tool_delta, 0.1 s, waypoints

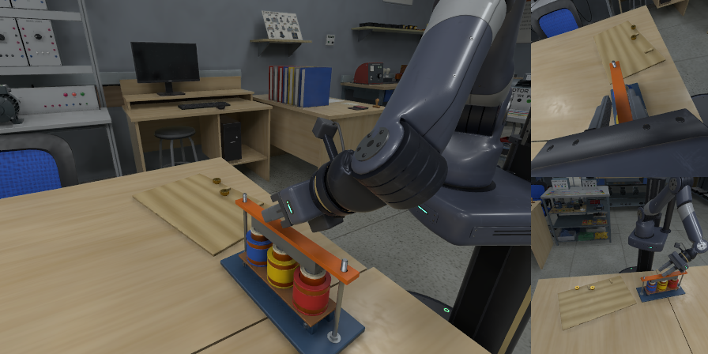R 23 234 409, -49 60 63, 79 0 61, 32. Base. Camera 1160, 0 39 92, 100 -1 0

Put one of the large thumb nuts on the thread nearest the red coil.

R563515517512492490512 B500500500
